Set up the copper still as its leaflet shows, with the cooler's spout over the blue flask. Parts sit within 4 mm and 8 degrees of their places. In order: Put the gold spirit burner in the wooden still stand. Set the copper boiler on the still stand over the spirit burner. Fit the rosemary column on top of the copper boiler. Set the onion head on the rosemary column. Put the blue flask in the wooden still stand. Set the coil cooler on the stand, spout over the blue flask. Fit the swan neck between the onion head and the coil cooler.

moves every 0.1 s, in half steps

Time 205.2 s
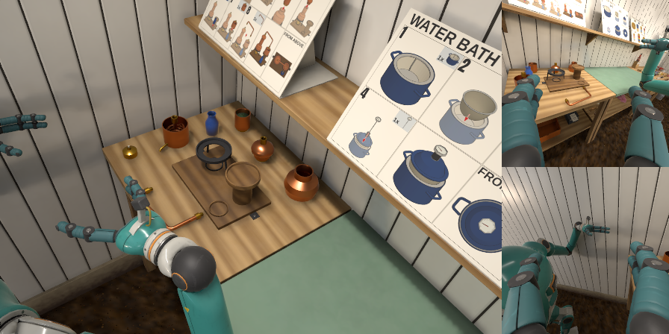C545 R437648371420507560560512579126t500425646i512574647m488574647e491715312 L366673445600507499500486401126t500575645i512426647m488426647e272729420

hold
R500494498 L500494500e492488499
R498480498e497488518 L500478498e480466497
R498464498502500500500e494474528 L498460498502500500500e474446496
R500452498e496460524 L498450498e476434496
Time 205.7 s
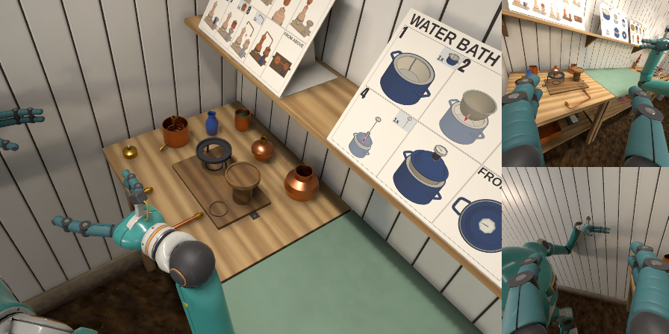C545 R436642370420507560560511579126t500425646i512574647m488574647e491712315 L366666444600507499500487401126t500575645i512426647m488426647e268722420

R500444496e497448520 L500442498e478430497
R500448498e495452516 L500448498e484436495
R500456500500500498500e493458511 L500456500502500500500e487444491
R496488494504500500500e504492496 L500496502500500500500
R493474482508500497500
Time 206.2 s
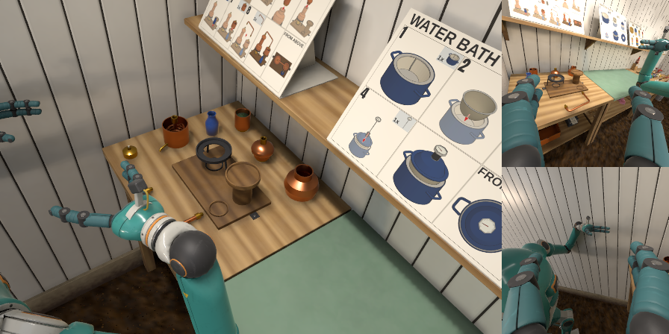C545 R437638371420507559560512579126t500425646i512574647m488574647e490706318 L366662444600507499500486401126t500575645i512426647m488426647e266714419

hold
hold
hold
B501498498
B503492491
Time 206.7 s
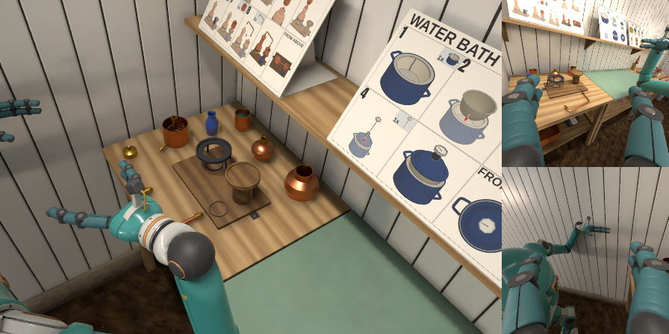C545 R437637369420507560560511579126t500425646i512574647m488574647e491705317 L367661444600507499500487401126t500575645i512426647m488426647e266714420

B506484482
B509477474
B511472469
B511472468
B510475471
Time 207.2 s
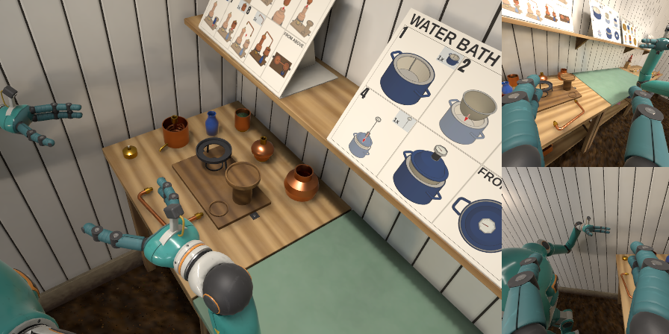C545 R456637359427506568568511572126t500425646i512574647m488574647e503705303 L395661441599507488489487401126t500575645i512426647m488426647e290714427

B508482479
B504490489
B503496493
B506496485
B513492470
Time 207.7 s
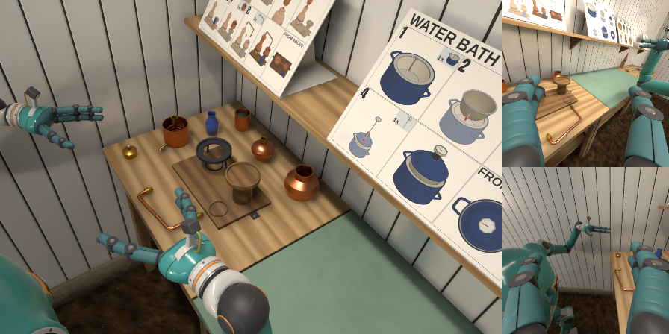C545 R463637354431507572572510568126t500425646i512574647m488574647e508705295 L407661439598507482483487402126t500575645i512426647m488426647e303714431

B520487455
B525482443
B528479434
B530478431
B529479432
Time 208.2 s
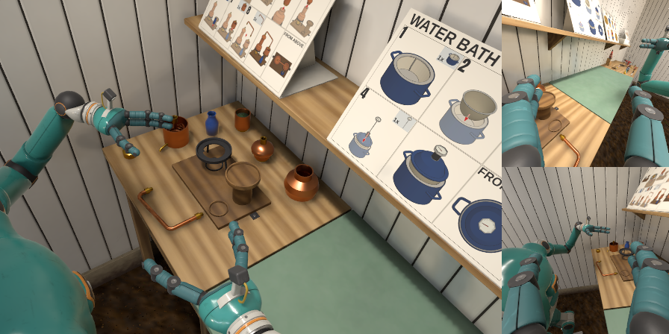C545 R487637338450507586586511549126t500425646i512574647m488574647e516705272 L452661434591507460461487409126t500575645i512426647m488426647e345714449

B527480436
B523483445
B518487457
B512492470
B506496486
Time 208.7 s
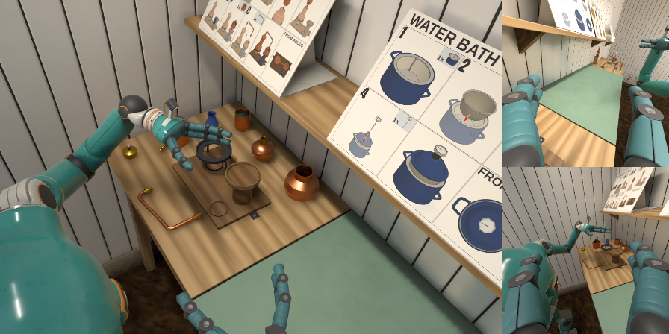C545 R501637323465506593593511534126t500425646i512574647m488574647e517705250 L482661423583507445446487417126t500575645i512426647m488426647e383714457

hold
hold
R498500500
hold
hold
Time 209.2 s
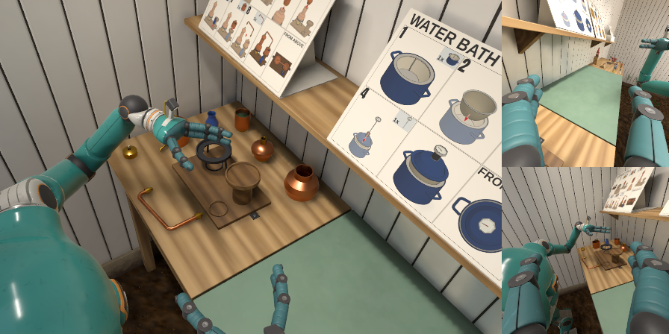C545 R500637323465507593593511534126t500425646i512574647m488574647e517705250 L481661423583507445446487417126t500575645i512426647m488426647e384714457

hold
hold
L495504510500496500500t500493500i500507500m500507500
L487508521498490502500t500488500i500512500m500512500
L478514534498482504500t500489500i500512500m500512500
L471516546496476506500t500491500i500511500m500511500
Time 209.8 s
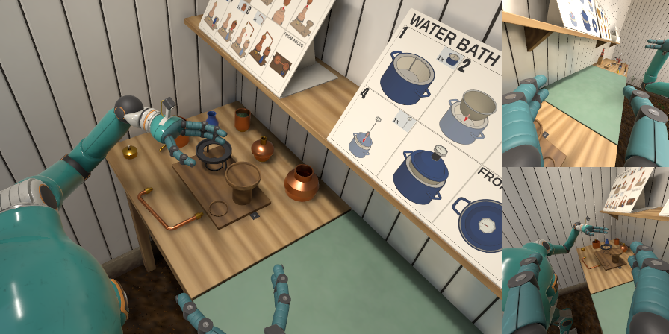C545 R500637323465507593593511534126t500425646i512574647m488574647e517705250 L479663428587508452453485413110t500565646i512437647m488437647e379714456

L466522558496470506500t500493500i500511500m500511500
L460526567497466508500t500494500i500511500m500511500
L457528571499464508500t500494500i500511500m500511500
L459526571499464508500t500494500i500510500m500510500e444508476
L459528571499464510500t500493500i500504500m500504500e452508475
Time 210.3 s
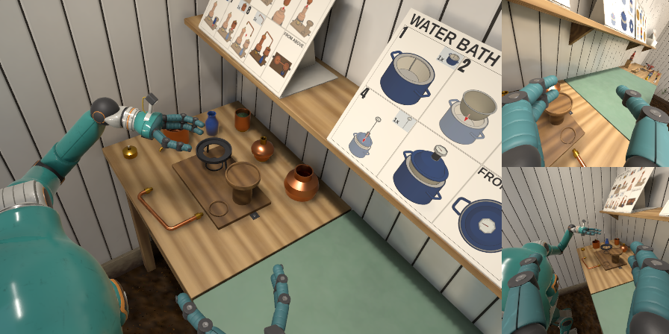C545 R500637323465507593593511534126t500425646i512574647m488574647e517705250 L469669447597513481484481403085t500555646i512453647m488453647e361716451

L459532571499464510500t500492500i500504500m500504500
L459532569499464510500t500491500
L459534569501464510500t500498500i500506500m500506500
L459536569503464510500i500501500m500501500
L457540569503464512500t500498500
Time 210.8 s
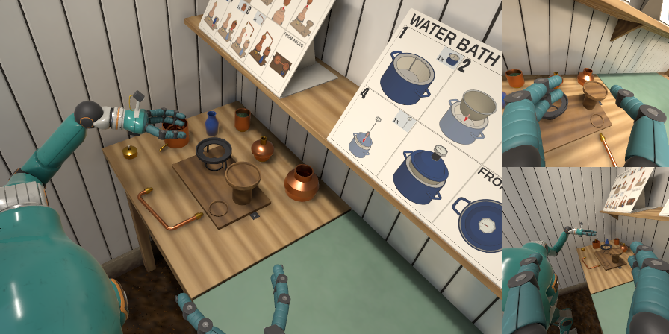C545 R500637323465507593593511534126t500425646i512574647m488574647e517705250 L458679467596522514519481404072t500547646i512458647m488458647e350718444

L457542569503464512500t500495499i500504499m500504499
L456544567503464510500t500487499i500510499m500510499
L454548565505464510500t500499500i500501500m500501500
L452552561505464510500t500502500i500496500m500496500
L450554557507464510500
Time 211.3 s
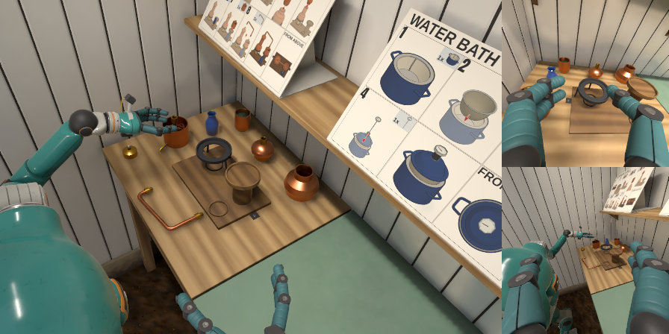C545 R500637323465507593593511534126t500425646i512574647m488574647e517705250 L445692486584530546551487415064t500542646i512461647m488461647e344722436

L448556556507464510500i500496500m500496500
L443558550509464509500
L439560542509464509500
L436562532511464507500
L433564525511464507500
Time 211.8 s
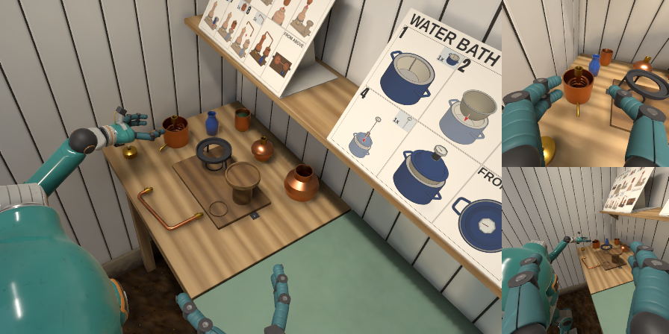C545 R500637323465507593593511534126t500425646i512574647m488574647e517705250 L431706499564531571575497434069t500544645i512457646m488457646e343732422

L437562510512468505500
L440558498512470505500
L449550489510474503500
L463536486508482501500
L475526486506488502500
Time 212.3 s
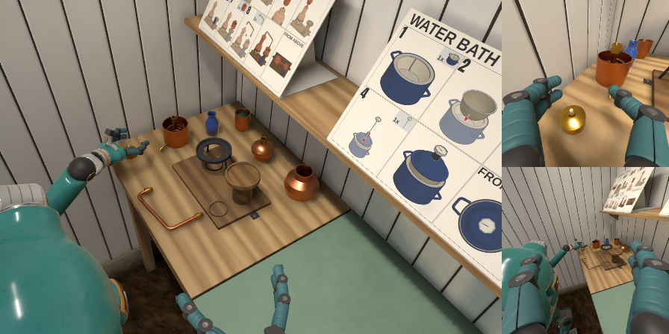C545 R500637323465507593593511534126t500425646i512574647m488574647e517705250 L414722500540524589590506458069t500544645i512457646m488457646e347743399

L481522485504490502500
L481524481504488500500
L478530475506486500500e522514434
L482526475506490500500e518510441
L489520479504492500500e517508453
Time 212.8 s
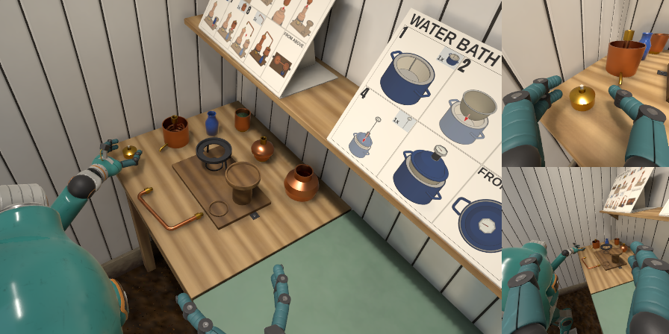C545 R500637323465507593593511534126t500425646i512574647m488574647e517705250 L408728495530520593594508468069t500544645i512457646m488457646e351747384

L493510488e512504473
hold
hold
hold
hold
L503506512t500498500i500502500m500502500
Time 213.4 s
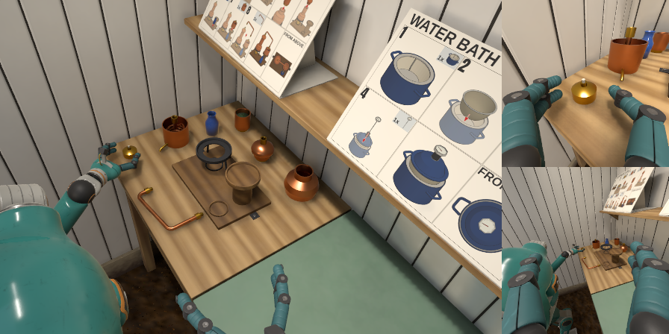C545 R500637323465507593593511534126t500425646i512574647m488574647e517705250 L407729493528519594595508470069t500544645i512457646m488457646e353748380

L506514524502500500500t500493500i500505500m500505500
L508518530t500498500i500502500m500502500
L508518530t500493500i500506500m500506500
L506516524t500501500i500499500m500499500
L503516514i500499500m500499500
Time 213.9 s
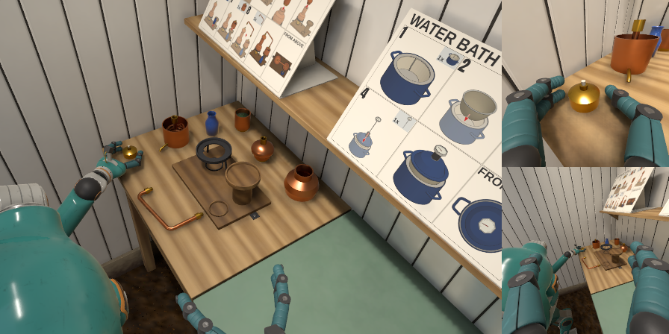C545 R500637323465507593593511534126t500425646i512574647m488574647e517705250 L409733500528518594595509470059t500538646i512462647m488462647e356749385

L502510506t500503500i500498500m500498500
hold
L500500500
Lt500496500i500504500m500504500
Lt500488500i500512500m500512500
Lt500488500i500512500m500512500
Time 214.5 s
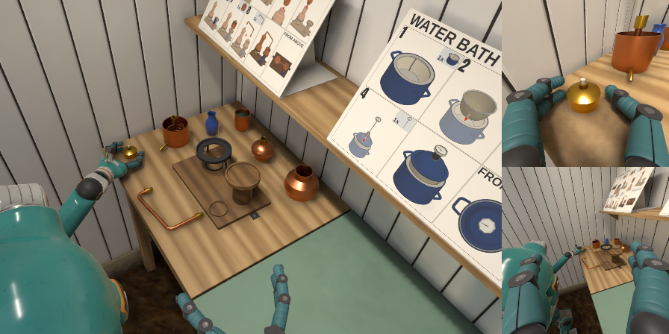C545 R500637323465507593593511534126t500425646i512574647m488574647e517705250 L409735501528518594595508470056t500537646i512464647m488464647e356749385

Lt500489500i500512500m500512500
Lt500497499i500502499m500502499
Lt500493498i500504499m500505499
Lt500488496i500506498m500509497
Lt500489497m500510498
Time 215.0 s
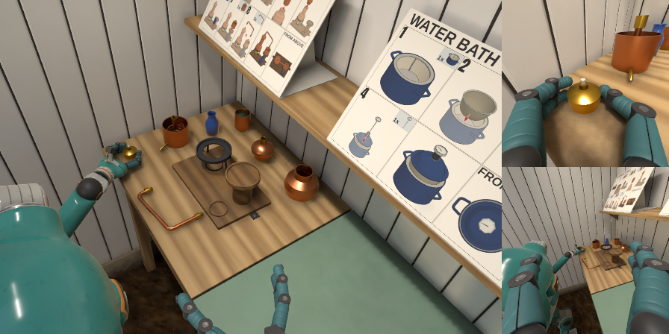C545 R500637323465507593593511534126t500425646i512574647m488574647e517705250 L409735501528518594595509470040t500529645i512474646m488470647e356749385

Lt500489498i500506499m500512498
Lt500490498m500514498
Li500503500m500515497
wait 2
L500490500
L500478500
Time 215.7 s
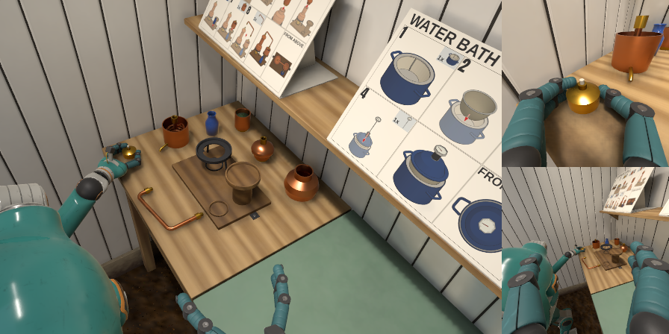C545 R500637323465507593593511534126t500425646i512574647m488574647e517705250 L409734501528519594595509470035t500527645i512479645m488469647e356749386

L504472500502502500500
L512474497502506500500
L526476492500514500500
L539478487500522500500e460482533
L559480482500528500500e457478541
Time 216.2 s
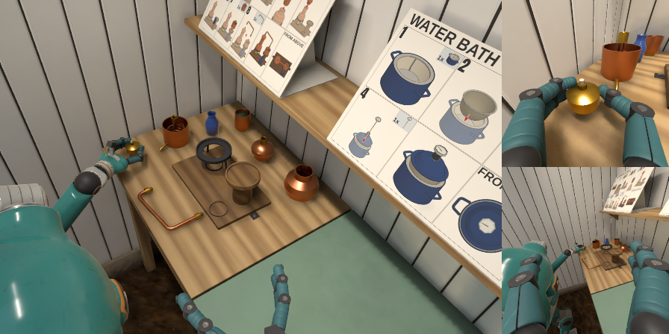C545 R500637323465507593593511534126t500425646i512574647m488574647e517705250 L414728499537518591592509461035t500527645i512479645m488469647e351747391

L575482477500534500500
L588486472500536500500
L594492468498538500500
L596498464498538500500
L594504464500538500500
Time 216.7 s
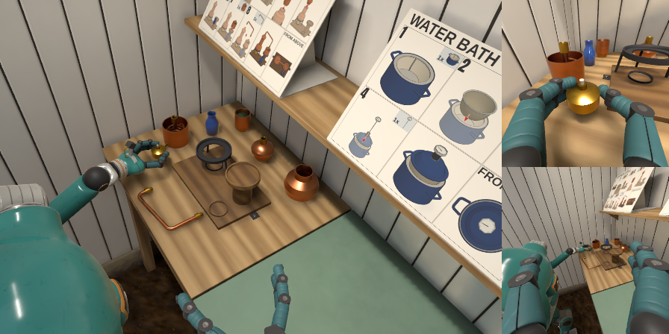C545 R500637323465507593593511534126t500425646i512574647m488574647e517705250 L436725491562518576576509435035t500527645i512479645m488469647e345742405

L592508464500538500500e492474563
L586512466500538500500e494470567
L574514471500532500500e498472560
L559514476500526500500
L543510483500520500500
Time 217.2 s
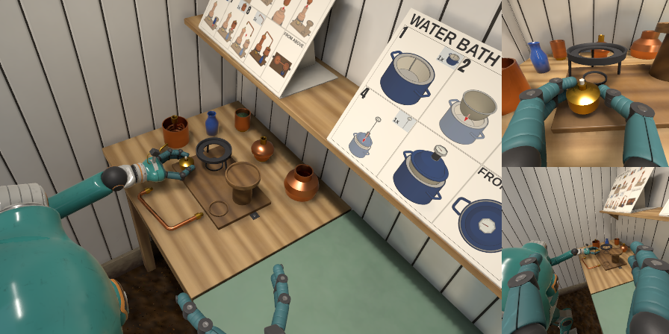C545 R500637323465507593593511534126t500425646i512574647m488574647e517705250 L459728482583518552551509415035t500527645i512480645m488469647e345735420

L525506490500512500500
L512502495
L504500498498502500500
hold
hold
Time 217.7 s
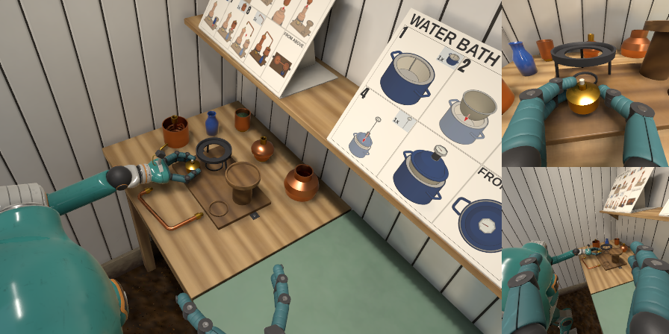C545 R500637323465507593593511534126t500425646i512574647m488574647e517705250 L464729479587519545544508411035t500527645i512480645m488469647e346734424

hold
L510500505
L525500512
L537500518500500502500
L544502521
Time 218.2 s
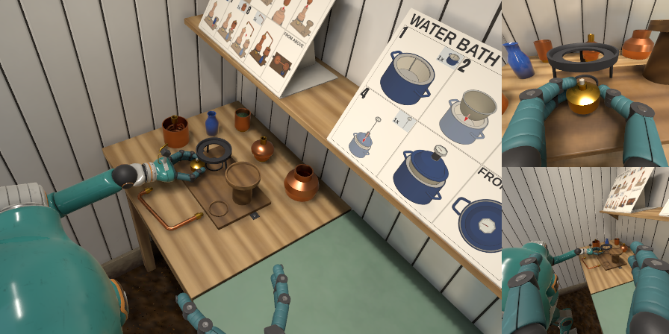C545 R500637323465507593593511534126t500425646i512574647m488574647e517705250 L469729481587519545544509411035t500527645i512480645m488469647e351735427

L546502523500500502500
L546502523500500504500
L537502520
L529504514
L517508509
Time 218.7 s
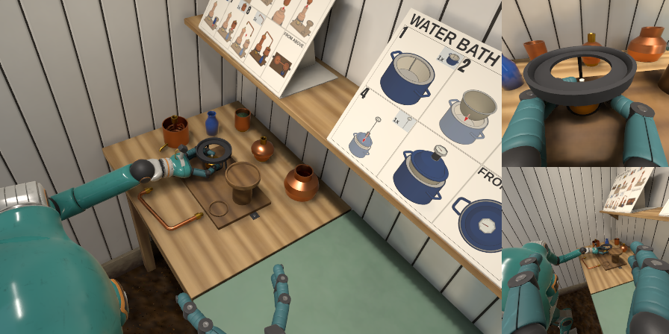C545 R500637323465507593593511534126t500425646i512574647m488574647e517705250 L480730487587521545544510411035t500527645i512480645m488469647e362736432

L506510504
hold
Li500503499m500513497
hold
hold
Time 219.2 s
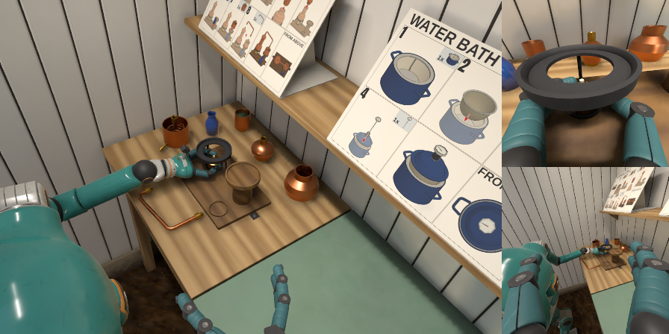C545 R500637323465507593593511534126t500425646i512574647m488574647e517705250 L481731487587521545544510411035t500527645i512480645m488469647e363736432

hold
Lt500495499i500501500m500507499
Lt500499500i500500501m500501500
Lt500501500i500498500m500498500
Lt500503500i500497500m500497500
Lt500504500i500496500m500496500
Lt500508500i500488501m500492500
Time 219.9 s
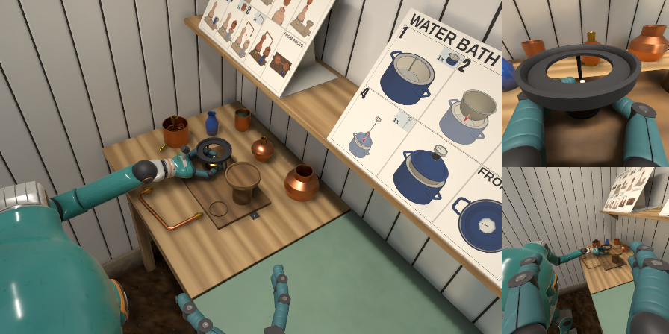C545 R500637323465507593593511534126t500425646i512574647m488574647e517705250 L481731487587521545544510411040t500530645i512477645m488467647e363736432

Lt500508500i500487501m500490500
Lm500490500
Li500494500m500496499
Li500497500m500503499
Lm500506500
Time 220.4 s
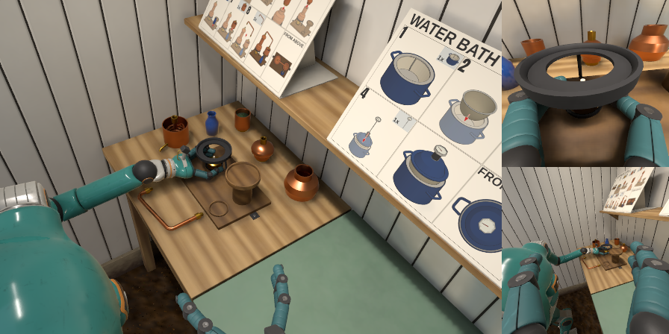C545 R500637323465507593593511534126t500425646i512574647m488574647e517705250 L481731487587521545544510411059t500538645i512464646m488458646e363736432

hold
hold
hold
L487500493
L473498486
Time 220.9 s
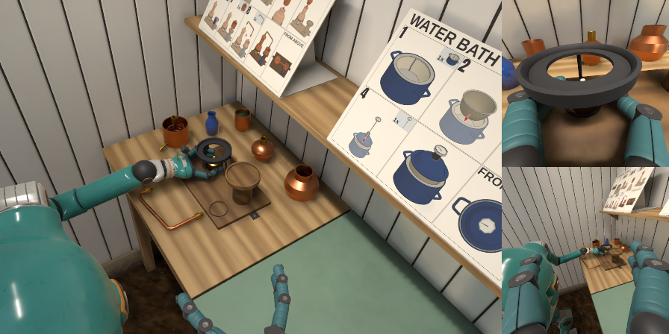C545 R500637323465507593593511534126t500425646i512574647m488574647e517705250 L480731487587521545544510411057t500538645i512464646m488463647e362736432

L456496477
L444494472e440486478
L438488470498500502500
L438480476496498502500t500504500i500495500m500496500
L453476483494498502500t500513500i500487500m500488500
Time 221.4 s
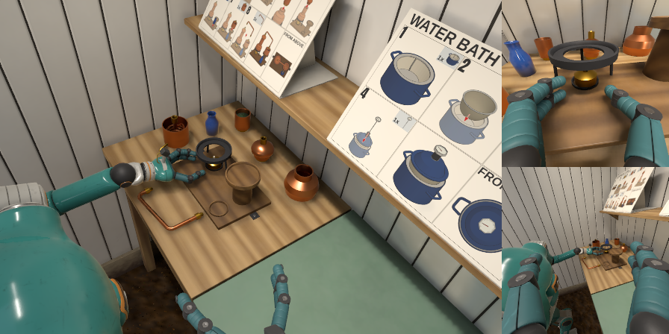C545 R500637323465507593593511534126t500425646i512574647m488574647e517705250 L465729480586523546545509411058t500538645i512463646m488462647e347733426

L469474492494498502500t500514500i500486500m500487500
L482474495494498502500
L490472495494500502500i500495500
L497458492490500505500
L509442489489500509500
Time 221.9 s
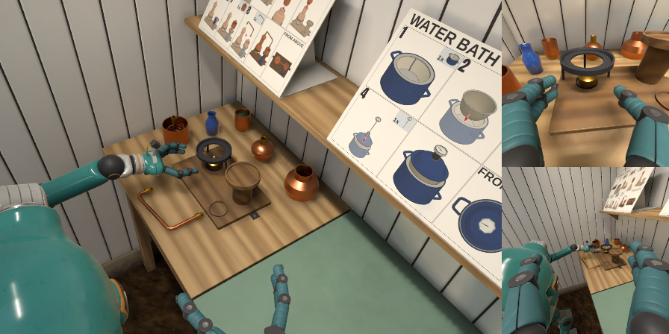C545 R500637323465507593593511534126t500425646i512574647m488574647e517705250 L460720478585528545546504411085t500552645i512449647m488450647e343728429

L535432484489502511500e541464575
L559432478487506511500
L575438477489508513500m500499500
L587448478491508513500
L595462482491510513500
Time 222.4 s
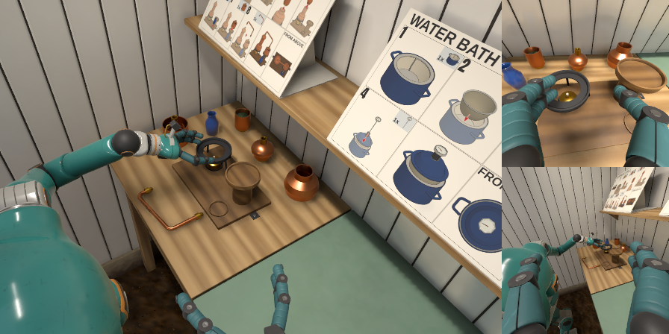C545 R500637323465507593593511534126t500425646i512574647m488574647e517705250 L474705473583541538541500409085t500552645i512449647m488449647e363717451

L597472483493512513500
L599480485493512515500
L601490487493512515500
L606498491495514514500
L604506495495516514500
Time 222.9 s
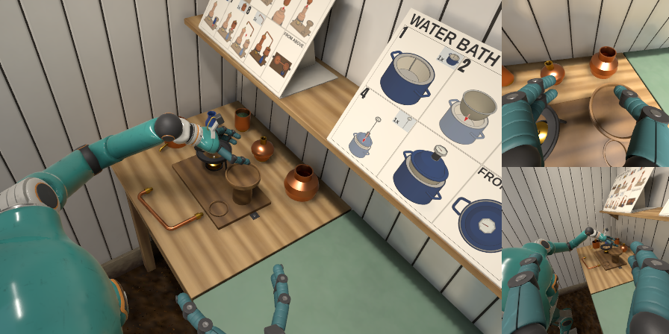C545 R500637323465507593593511534126t500425646i512574647m488574647e517705250 L504700468579555525530499405086t500552645i512449647m488449647e394708460

L602512497495516514500
L602518499497518516500
L600524499497518518500
L594528498497518516500
L582526495499516514500
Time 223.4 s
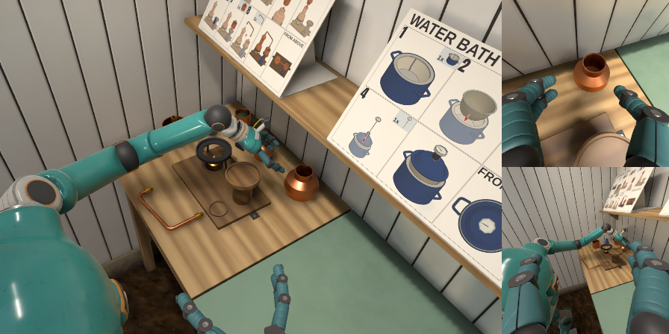C545 R500637323465507593593511534126t500425646i512574647m488574647e517705250 L528705467573568512517500401086t500552645i512449647m488449647e422700456

L566522494499514512500
L546516495501510510500
L530512496500506506500
L514506497500504502500
L504502500
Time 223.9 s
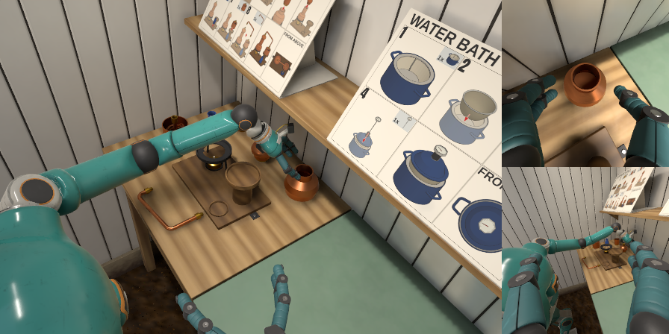C545 R500637323465507593593511534126t500425646i512574647m488574647e517705250 L542709466567574504506500400086t500552645i512449647m488449647e434694451

hold
hold
hold
L508510499t500495500i500505500m500504500
L518520501
L526530502502500500500i500505500m500504500
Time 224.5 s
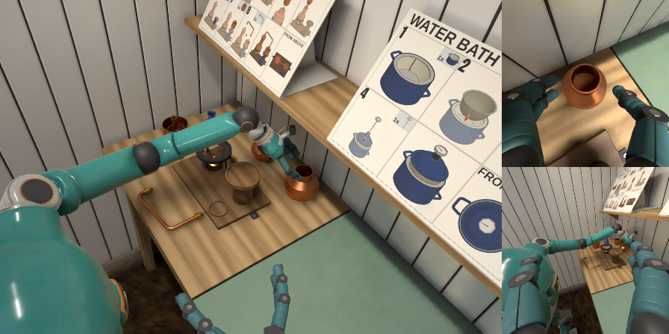C545 R500637323465507593593511534126t500425646i512574647m488574647e517705250 L543711466567574504506500400082t500550645i512451647m488451647e436694450

L530534502502500498500t500498500i500504500m500504500
L526530500t500498500m500504500
L518520501
L508510501t500502500m500500499
L502504502t500497500i500505500m500503500
